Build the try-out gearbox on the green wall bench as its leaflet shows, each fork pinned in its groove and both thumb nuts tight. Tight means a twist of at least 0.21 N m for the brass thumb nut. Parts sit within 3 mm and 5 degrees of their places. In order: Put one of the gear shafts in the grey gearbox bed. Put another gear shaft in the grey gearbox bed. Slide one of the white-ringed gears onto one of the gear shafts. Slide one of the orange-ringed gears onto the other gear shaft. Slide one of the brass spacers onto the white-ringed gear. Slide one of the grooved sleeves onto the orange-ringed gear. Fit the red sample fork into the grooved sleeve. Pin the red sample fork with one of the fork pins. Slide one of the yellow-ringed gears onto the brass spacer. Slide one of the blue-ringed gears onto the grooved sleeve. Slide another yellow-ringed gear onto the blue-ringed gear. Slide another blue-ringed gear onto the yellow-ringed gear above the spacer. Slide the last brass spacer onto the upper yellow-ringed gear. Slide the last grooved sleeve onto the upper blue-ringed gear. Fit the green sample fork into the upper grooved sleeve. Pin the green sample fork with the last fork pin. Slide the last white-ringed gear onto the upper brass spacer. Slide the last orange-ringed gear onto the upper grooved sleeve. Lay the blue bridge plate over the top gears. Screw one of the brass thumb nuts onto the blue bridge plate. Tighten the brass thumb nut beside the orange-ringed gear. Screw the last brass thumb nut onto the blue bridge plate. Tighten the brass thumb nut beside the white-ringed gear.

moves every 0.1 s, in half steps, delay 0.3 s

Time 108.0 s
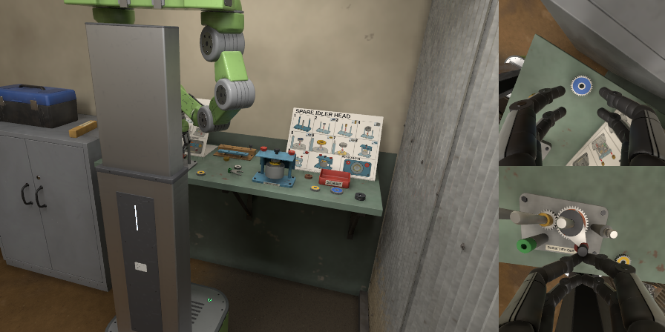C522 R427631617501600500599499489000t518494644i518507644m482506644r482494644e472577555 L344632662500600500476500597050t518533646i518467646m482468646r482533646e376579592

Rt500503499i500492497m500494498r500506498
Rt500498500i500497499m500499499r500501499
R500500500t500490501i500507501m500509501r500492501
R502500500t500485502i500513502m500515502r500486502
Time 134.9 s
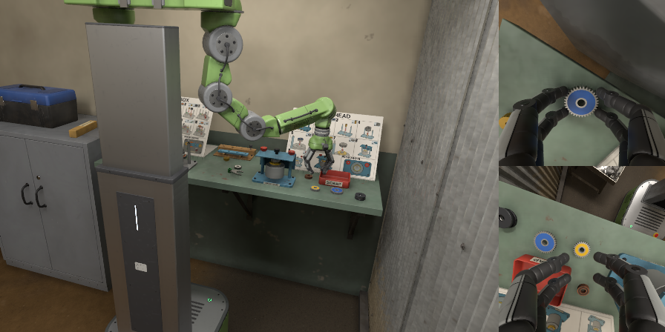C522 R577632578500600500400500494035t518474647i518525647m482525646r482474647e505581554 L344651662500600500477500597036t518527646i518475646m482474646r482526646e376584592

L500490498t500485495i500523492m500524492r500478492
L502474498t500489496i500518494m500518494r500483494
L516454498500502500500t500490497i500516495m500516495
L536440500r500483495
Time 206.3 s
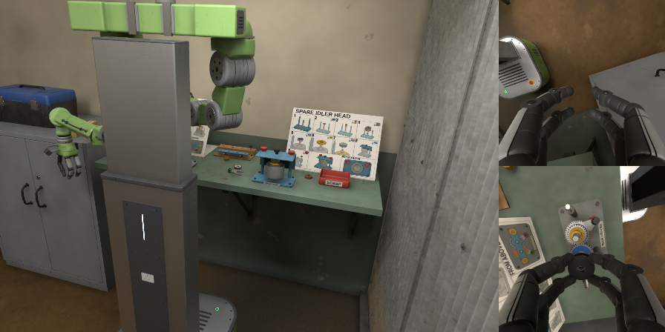C522 R414620637500600500456500410020t519481645i518518645m482516645r482483645e458577576 L309658602500600500420500560023t519520646i518480647m482480647r482519647e378600567

Ri502479491m502481492r502520492
Ri502479491m502481492r502520492
R502504496i502479491m502481492r502520491
R500516496i502479491m502481492r502520491
R500526498i502479491m502481492r502520491
R502532498i502479491m502481492r502520492
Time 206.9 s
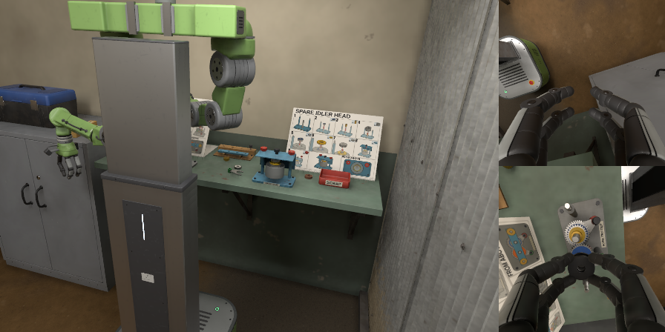C522 R414620637500600500456500410020t519481645i518518645m482516645r482483645e458578576 L309658602500600500420500560023t519520646i518480647m482480647r482519647e378600567

R502530498i502479491m502481492r502520492
R502520498i502479491m502481492r502520492
R502510498t499508497i501488496m501489496r501511496
R502504496t500501500i500499500m500499500r500501500
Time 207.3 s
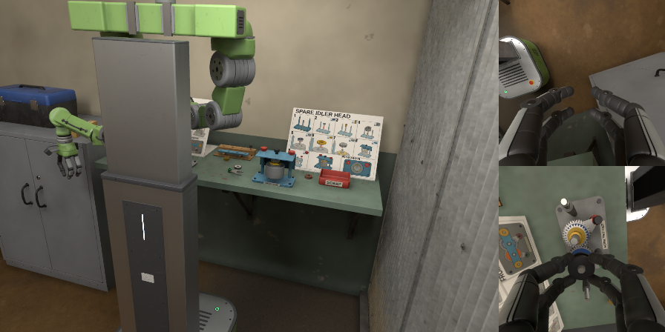C522 R414627637500600500456500410020t519481645i518518645m482516645r482483645e458582576 L309658602500600500420500560023t519520646i518480647m482480647r482519647e378600567

Rt500499500i500501500m500501500r500499500
Rt500499500i500501500m500501500r500499500
Rt500498500i500502500m500502500r500499500
Ri500502500r500498500
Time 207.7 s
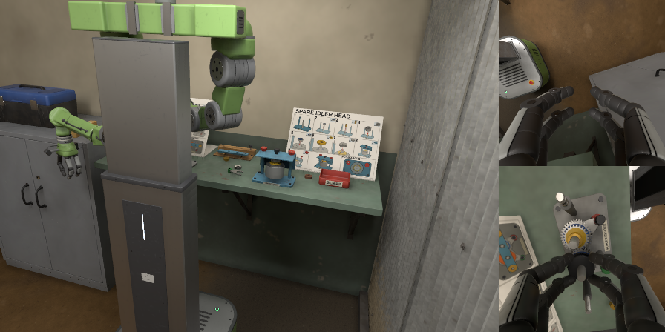C522 R414629637500600500456500410021t519481645i518518645m482516645r482482645e458582575 L309658602500600500420500560023t519520646i518480647m482480647r482519647e378600567

Rt500498500m500502500
Rt500499499m500501499r500499499
hold
Rt500501500
Rt500501500
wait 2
R502482498
R502462498t499499502i500500501m500502502r500499502
R504438498t499501502i500499501m500501502r500501502
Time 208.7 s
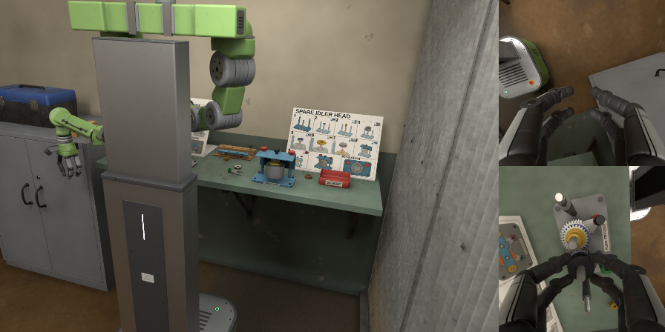C522 R414629637500600500456500410028t519478645i518521645m482520644r482479645e458583575 L309658602500600500420500560023t519520646i518480647m482480647r482519647e378600567

R513426494t499499501i500502501m500503502r500498502
R546446483500496502500t500506498i500490498m500491498r500509498e528474483 Le498502500
R583478473503492506500t500502500i500499500m500499500r500501500
R603494466503490508500t500505499i500493498m500493498r500507498
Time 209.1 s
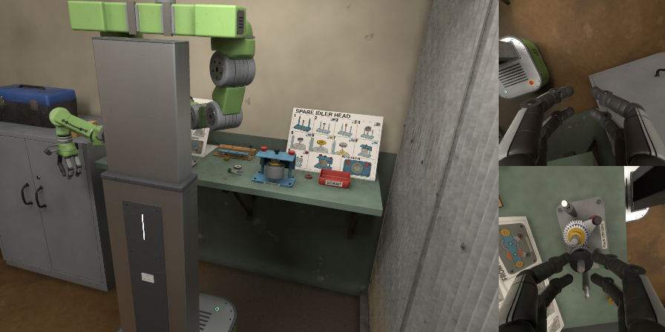C522 R415619637500600501456500410028t518478647i518521646m482521646r482478646e458577576 L309658602500600500420500560023t519520646i518480647m482480647r482519647e378600567

R609502466503490506500t500499501i500503501m500503501r500498501
R605510466501490506500i500503501r500498501
R601520469501490506500
R599532469501490506500m500502501
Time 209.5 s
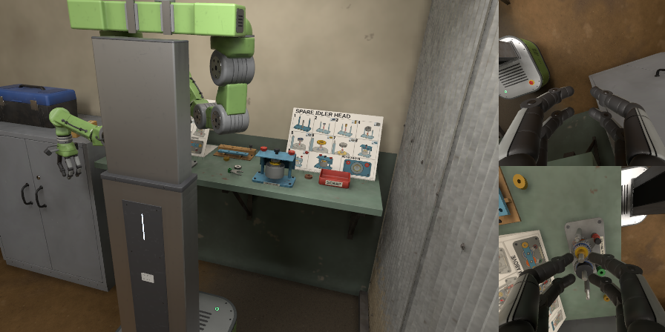C522 R429614633495600503460500408021t518481646i518518645m482518645r482482646e468579568 L309658602500600500420500560023t519520646i518480647m482480647r482519647e378600567

R597542469501490506500
R593550469503490506500
R591558470503490506500
R589562472501492506500
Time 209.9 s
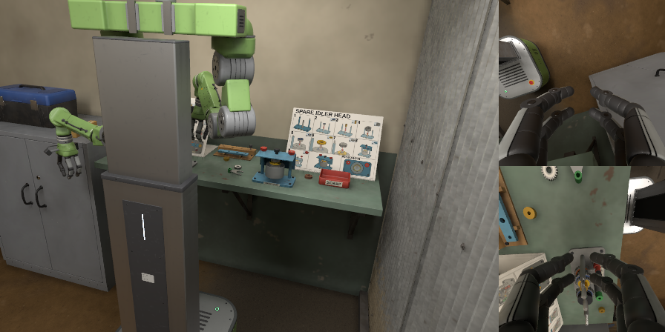C522 R453620625488599504468500405024t518480646i518520646m482520646r482480647e483586552 L309658602500600500420500560023t519520646i518480647m482480647r482519647e378600567

R583560473501492506500
R572552476503492506500
R558544481502494504500
R537532486500496502500
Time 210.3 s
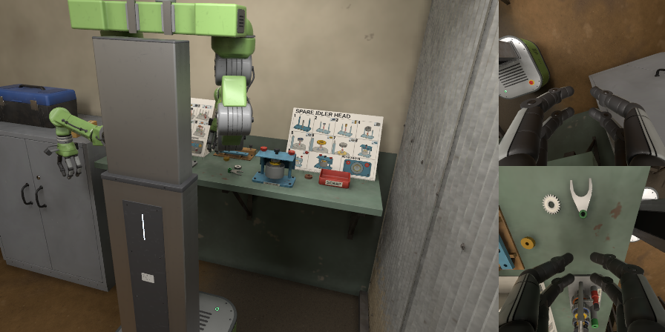C522 R473632619483598504474500403024t518480646i518520646m482521647r482480647e489593541 L309658601500600500420500560023t519520646i518480647m482480647r482519647e378600567

R517520492
R506512497
hold
R502502498
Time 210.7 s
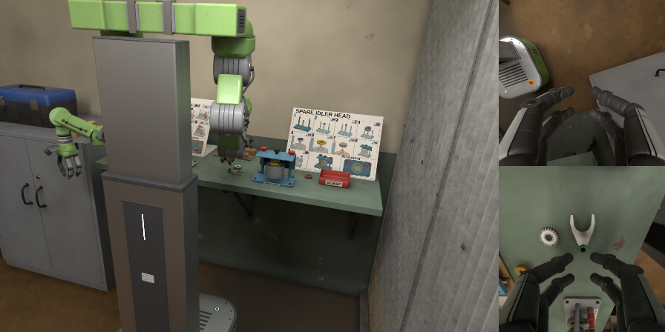C522 R483640616479598504479500402024t518480646i518520646m482521647r482480647e490595538 L309658601500600500420500560023t519520646i518480647m482480647r482519647e378600567

hold
hold
hold
hold
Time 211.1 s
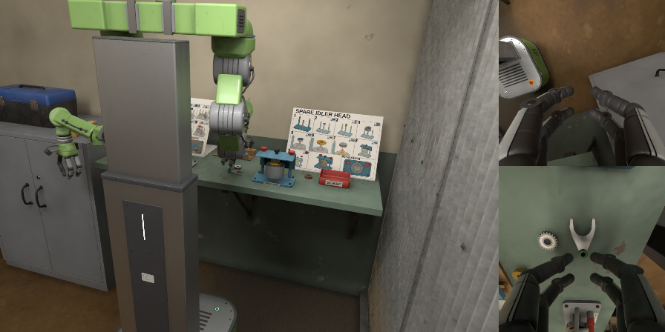C522 R483642616480598504479500402024t518480646i518520646m482521647r482480647e490596538 L309658602500600500420500560023t519520646i518480647m482480647r482519647e378600567

hold
R500500500
R498500500
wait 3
R500508496
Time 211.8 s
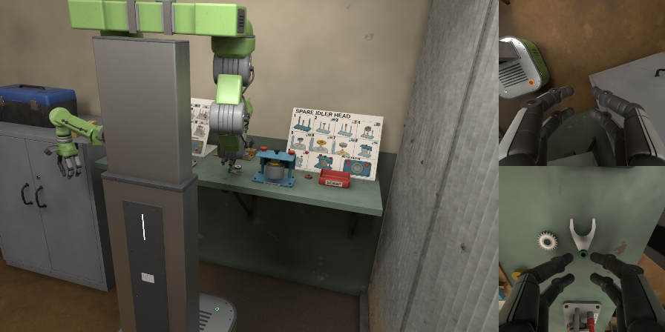C522 R483642616480598504479500402024t518480646i518520646m482521647r482480647e490596538 L309658602500600500420500560023t519520646i518480647m482480647r482519647e378600567

R495518494
R494528497
R494530497
R496524498
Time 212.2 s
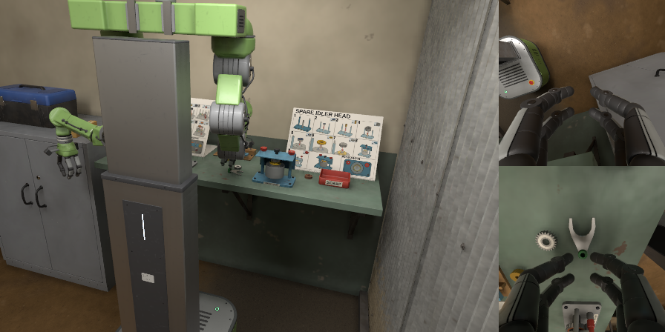C522 R483644615480598504479500402024t518480646i518520646m482521647r482480647e490596537 L309658602500600500420500560023t519520646i518480647m482480647r482519647e378600567

R498514498t500502500i500498500m500497500r500503500
R498508498t500504500i500496500m500495500r500505500
Rt500504500m500495500r500505500
R502500498t500504500i500496500m500495500r500505500
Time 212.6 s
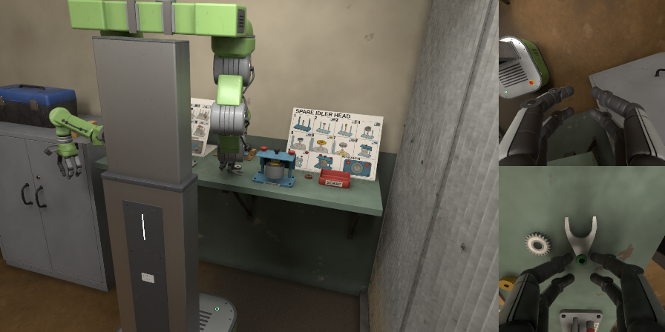C522 R481649615480598504479500402024t518480646i518520646m482520647r482480647e490598537 L309658602500600500420500560023t519520646i518480647m482480647r482519647e378600567

Rt500504500i500496500m500495500r500505500
Rt500504500i500496500m500495500r500505500
Rt500499500i500495500m500495500r500505500
Rt500499500i500501500m500495500r500505500
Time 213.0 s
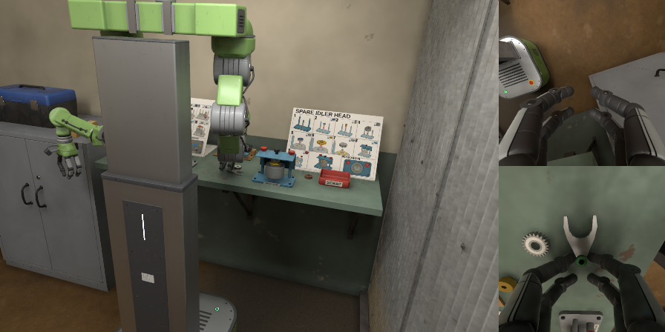C522 R481650615480598504479500402016t518485646i518516646m482515647r482485647e489598536 L309658601500600500420500560023t519520646i518480647m482480647r482519647e378600567

Rm500495500r500505500
Ri500501500m500494500r500505500
Rt500505498i500492498m500493497r500506497
Rt500515494i500478491m500481490r500519490
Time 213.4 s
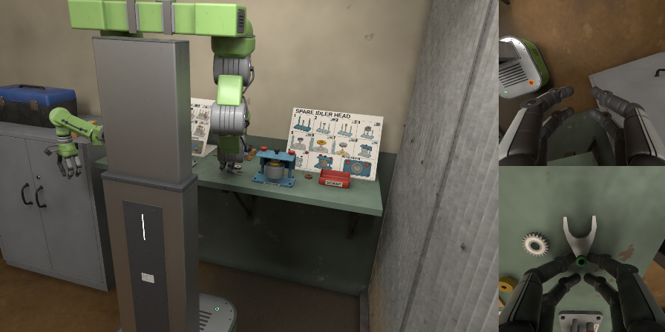C522 R481650615480598504479500402015t518484647i518515647m482509647r482492647e489598536 L309658601500600500420500560023t519520646i518480647m482480647r482519647e378600567

R502490498t500523488i500467482m500470480r500530480
R496476498t500518491i500474487m500476485r500525485
R467468496500490498500t500511495i500484493m500486492r500515492
R436468489500478496500t500510496i500485494m500486493r500514493
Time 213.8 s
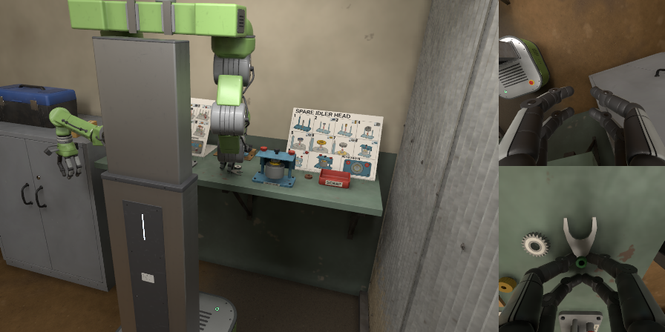C522 R481649615480598504479500402009t518487646i518512646m482505646r482495646e489598536 L309658602500600500420500560023t519520646i518480647m482480647r482519647e378600567

R416468485499470494500t500512495i500481492m500483491r500517491
R408468484499468494500t500515493i500478489m500479488r500521488
R404468485499468494500t500518492i500475487m500476486r500524486
R404470485500466496500t500520490i500472484m500473483r500527483
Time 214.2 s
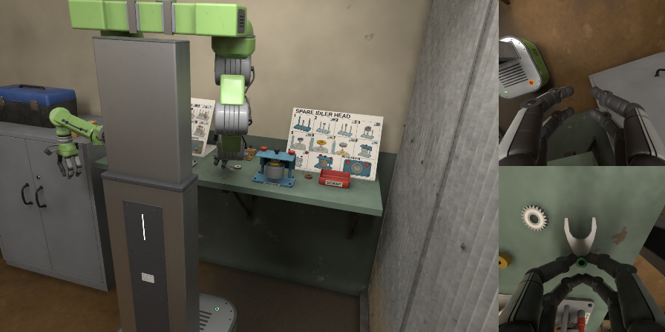C522 R469643613482598502492500400009t518487646i518512646m482506646r482495646e489596537 L309658602500600500420500560023t519520646i518480647m482480647r482519647e378600567

R404470485502466496500t500522489i500469482m500470481r500529481
R404468485502466496500t500523488i500467480m500469479r500531479
R403468483502468496500
R403470483502468496500
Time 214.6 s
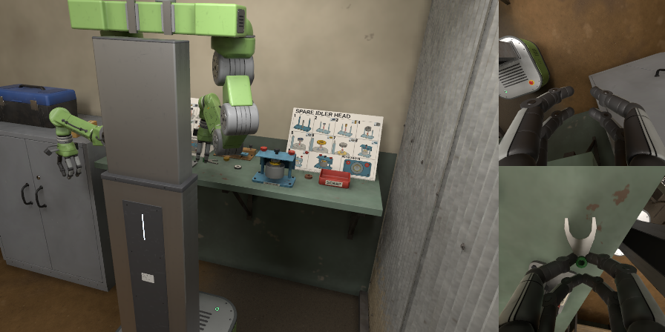C522 R448636610488599498517500402008t518488646i518512646m482505645r482495645e485593543 L309658602500600500420500560023t519520646i518480647m482480647r482519647e378600567

R406470484502466496500
R406468486504466496500
R406470488504468496500
R407476498504468496500
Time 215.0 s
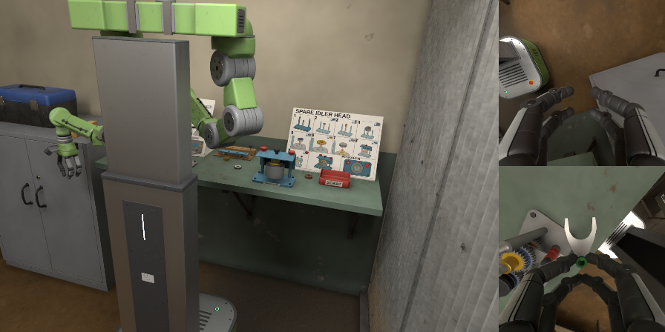C522 R427630607493600497541500409008t518488646i518512646m482505645r482495645e476588550 L309658602500600500420500560023t519520646i518480647m482480647r482519647e378600567

R416486522504466498500
R426496544504466498500
R446504552504472498500
R463510546506480499500
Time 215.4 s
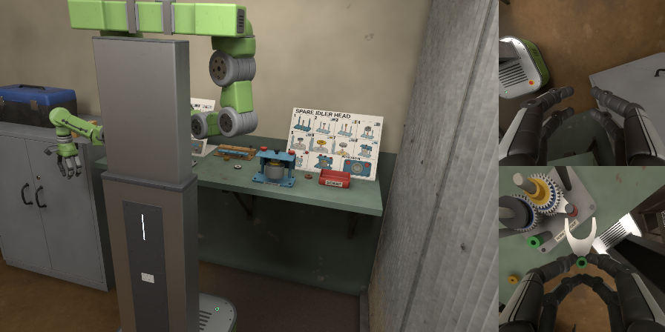C522 R407625608498600498563499422008t518488646i518512646m482505645r482495645e462581558 L309658601500600500420500560023t519520646i518480647m482480647r482519647e378600567

R481512528504488502500
R495514511
R504510502
R504504500
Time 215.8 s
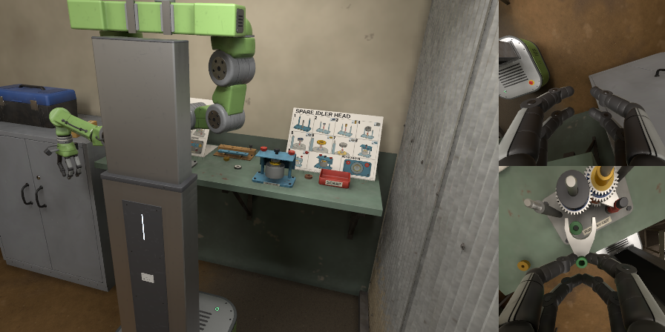C522 R397627617501600499575499434008t518488646i518512646m482505645r482495645e452577566 L309658602500600500420500560023t519520646i518480647m482480647r482519647e379600567

hold
hold
R502500498
hold
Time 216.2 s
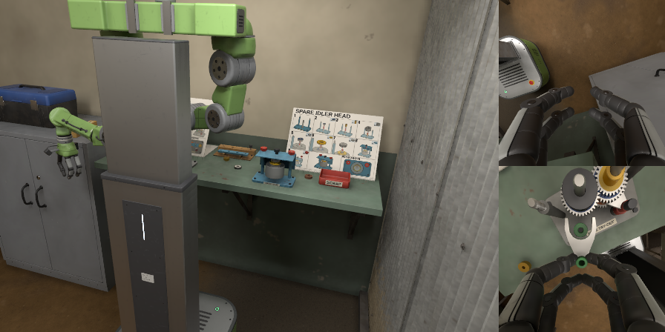C522 R397629618500600500575500434008t518488646i518512646m482505645r482495645e453579566 L309658601500600500420500560023t519520646i518480647m482480647r482519647e378600567

hold
hold
hold
R502500498504502498500
R502504500508502495500
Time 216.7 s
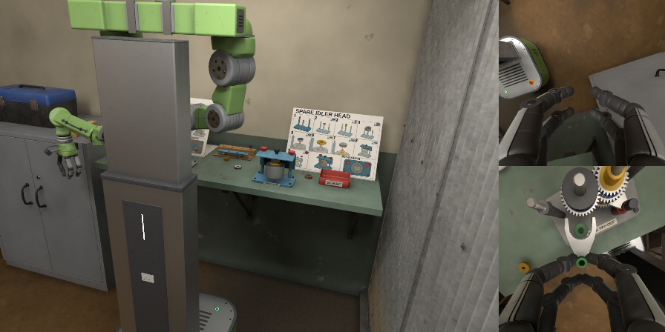C522 R397629618500600500575500434008t518488646i518512646m482505645r482495645e453579566 L309658602500600500420500560023t519520646i518480647m482480647r482519647e378600567

R502506500506502497500
R504504500
R506500503
R509498505
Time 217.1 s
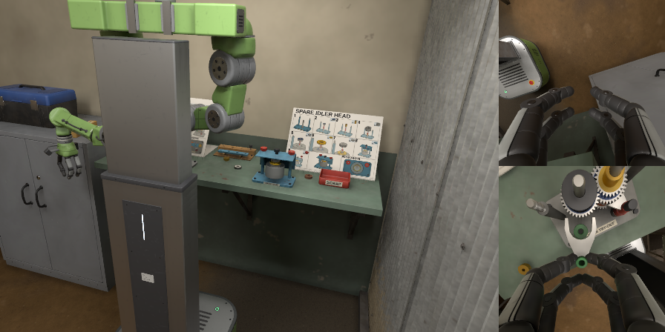C522 R397630618502600503574500433008t518488646i518512646m482505645r482495645e453579565 L309658602500600500420500560023t519520646i518480647m482480647r482519647e378600567

R509498507
R511498509
R511498509
R509498507
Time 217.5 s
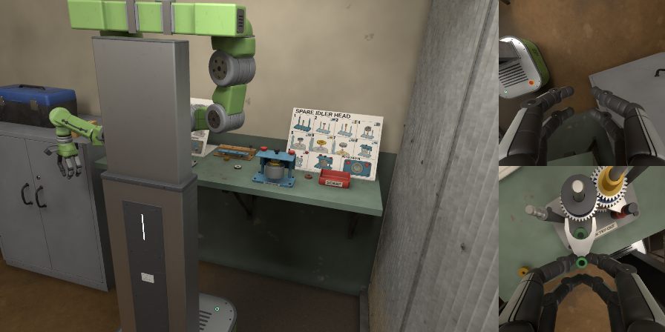C522 R398630619502600503574501433008t518488646i518512646m482505645r482495645e453580565 L309658602500600500420500560023t519520646i518480647m482480647r482519647e378600567

hold
R504498500
hold
hold
